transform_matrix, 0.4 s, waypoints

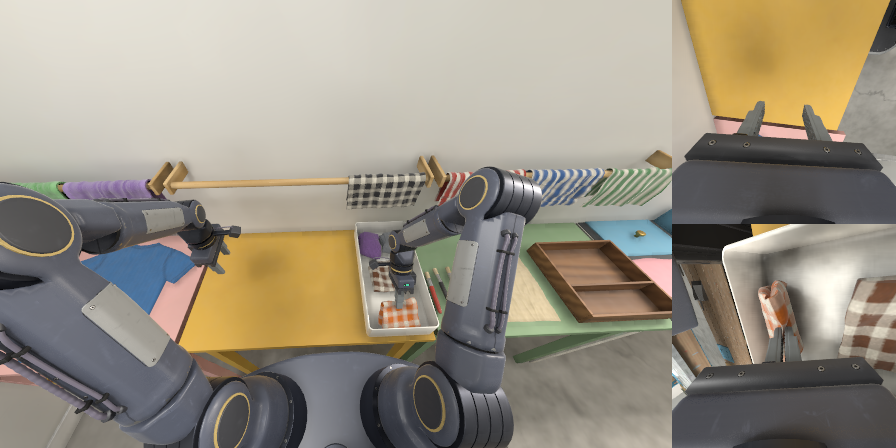R 329 -225 75, -52 1 -85, 85 -1 -52, 3. L 435 322 212, 9 0 -100, -100 1 -9, 55. Base. Head -3 49. Camera 51 -4 802, 66 -3 -75, -5 -100 0
right matrix: 0.007 0.854 -0.520 0.329 1.000 -0.005 0.006 -0.225 0.002 -0.520 -0.854 0.075; gripper: 0.003
left matrix: -0.010 -0.996 0.086 0.435 -1.000 0.010 0.002 0.322 -0.003 -0.086 -0.996 0.212; gripper: 0.055
base: 0.000 0.000 0.000
head: -0.052 0.849

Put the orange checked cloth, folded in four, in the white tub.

right matrix: 0.007 0.855 -0.518 0.346 1.000 -0.005 0.006 -0.226 0.002 -0.518 -0.855 0.056; gripper: 0.001
left matrix: -0.010 -0.996 0.086 0.435 -1.000 0.010 0.001 0.322 -0.002 -0.086 -0.996 0.212
head: -0.054 0.849
